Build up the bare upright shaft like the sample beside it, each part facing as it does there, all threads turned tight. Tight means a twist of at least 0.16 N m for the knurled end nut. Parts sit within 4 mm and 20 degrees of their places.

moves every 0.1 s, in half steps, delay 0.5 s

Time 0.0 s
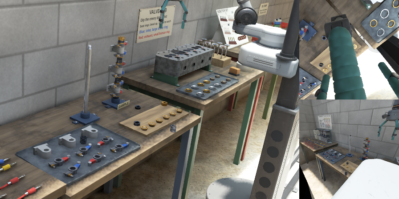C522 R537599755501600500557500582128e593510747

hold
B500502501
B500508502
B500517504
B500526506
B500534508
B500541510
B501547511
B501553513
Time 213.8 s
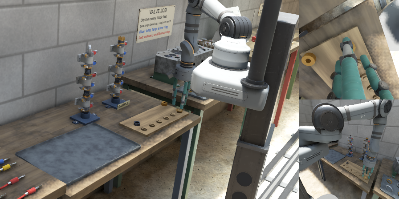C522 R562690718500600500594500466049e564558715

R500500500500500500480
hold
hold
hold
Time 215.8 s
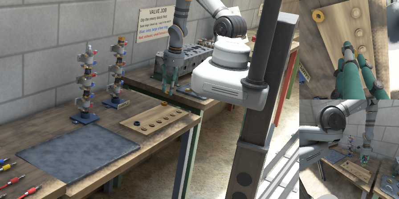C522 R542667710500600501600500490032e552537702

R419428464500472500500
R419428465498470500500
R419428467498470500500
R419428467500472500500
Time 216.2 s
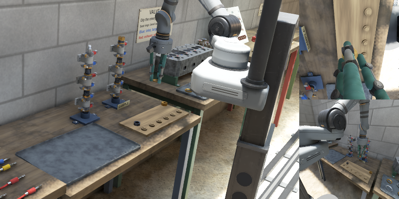C522 R525651703500600500599500513032e545524688

R419428465500472500500
R419428465500470500500
R419428465500470500500
R419426467500470500500
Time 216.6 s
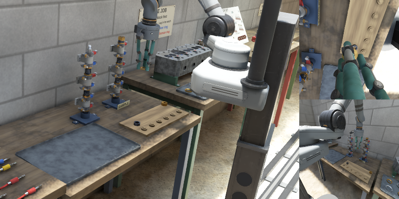C522 R508635695500600500594500534032e542517676

R417428467500472500500
R413436469500472500500
R407446470500472500500
R400460474500472500500
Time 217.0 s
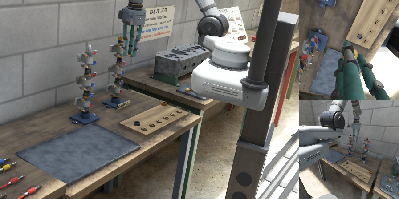C522 R491619688500600500584500554032e537513668

R398472477502474500500
R411484483502480500500
R433492487502486500500
R464496494
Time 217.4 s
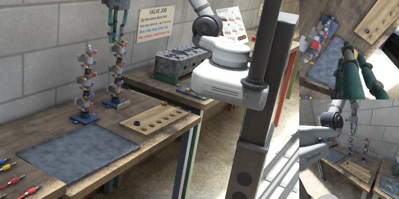C522 R473604681500600500571500570032e528514662

R488498499500498502500
hold
hold
R498518500
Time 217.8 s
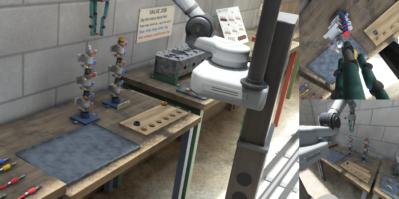C522 R453598676501600500558500581032e511523658

R496536498500500502500
R496546496
R498544498
R498540498500500502500
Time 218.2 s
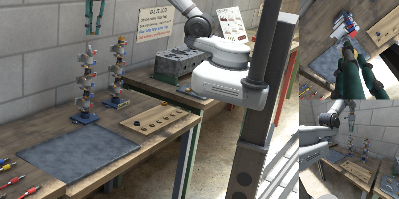C522 R450598676500600500557500582032e506526658

R498534500
R500518500
hold
hold
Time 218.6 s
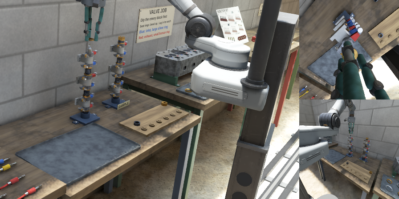C522 R450606675499600500557500582032e506527658

R500500500
R500502500
R500510500
R500518500
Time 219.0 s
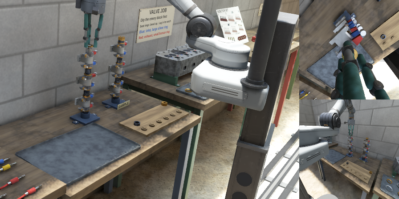C522 R449611675499600500557501582032e506528659

R500520500
R500520500
R500516502
R500512502
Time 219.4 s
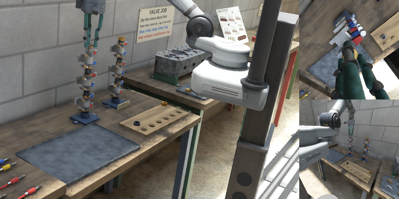C522 R449612675499600500557501582032e506528659

hold
R500502500
hold
hold
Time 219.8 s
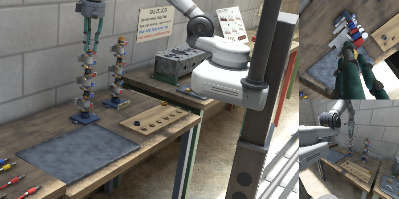C522 R449616675499600500557501582032e506529659

R500500500502500500514
hold
R500500500500500500500
hold
hold
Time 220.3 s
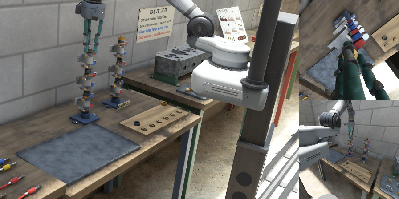C522 R449617675499600500557501582032e506530659

R500500500
hold
hold
R500474500500500498500
